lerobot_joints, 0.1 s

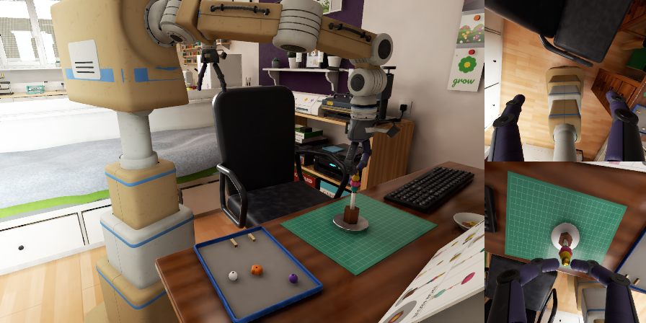R joints 60 79 -73 60 -76 1 -106, 268 -660 162, 0 0 -100, -100 6 0, 15, tips 0 -16 130, 0 15 131. L joints 114 -14 -98 76 -83 26 -90, 346 -18 349, 0 0 -100, 0 -100 0, 126, tips 0 75 146, 0 -74 147. Torso joints 597. Base. Camera -470 -917 451, 70 63 -33, 67 -75 -2
{"right_j1.pos": 59.7, "right_j2.pos": 79.4, "right_j3.pos": -72.7, "right_j4.pos": 60.3, "right_j5.pos": -75.9, "right_j6.pos": 1.4, "right_j7.pos": -106.4, "right_grip.pos": 12, "right_thumb_x.pos": 0.0, "right_thumb_y.pos": -16.4, "right_thumb_z.pos": 129.9, "right_index_x.pos": 0.0, "right_index_y.pos": 15.1, "right_index_z.pos": 130.6, "left_j1.pos": 114.3, "left_j2.pos": -14.1, "left_j3.pos": -97.7, "left_j4.pos": 75.5, "left_j5.pos": -82.6, "left_j6.pos": 25.8, "left_j7.pos": -90.3, "left_grip.pos": 100, "left_thumb_x.pos": 0.0, "left_thumb_y.pos": 74.6, "left_thumb_z.pos": 146.0, "left_index_x.pos": 0.0, "left_index_y.pos": -74.1, "left_index_z.pos": 146.5, "t1.pos": 597.5, "forward.pos": 0.0, "left.pos": 0.0, "turn_left.pos": 0.0}

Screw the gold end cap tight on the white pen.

{"right_j1.pos": 61.5, "right_j2.pos": 79.3, "right_j3.pos": -75.3, "right_j4.pos": 60.4, "right_j5.pos": -75.3, "right_j6.pos": 2.1, "right_j7.pos": -134.1, "right_grip.pos": 12, "right_thumb_x.pos": 0.0, "right_thumb_y.pos": -16.8, "right_thumb_z.pos": 130.1, "right_index_x.pos": 0.0, "right_index_y.pos": 14.9, "right_index_z.pos": 130.6, "left_j1.pos": 114.3, "left_j2.pos": -14.1, "left_j3.pos": -97.7, "left_j4.pos": 75.5, "left_j5.pos": -82.6, "left_j6.pos": 25.8, "left_j7.pos": -90.3, "left_grip.pos": 100, "left_thumb_x.pos": 0.0, "left_thumb_y.pos": 74.6, "left_thumb_z.pos": 146.0, "left_index_x.pos": 0.0, "left_index_y.pos": -74.1, "left_index_z.pos": 146.5, "t1.pos": 597.5, "forward.pos": 0.0, "left.pos": 0.0, "turn_left.pos": 0.0}
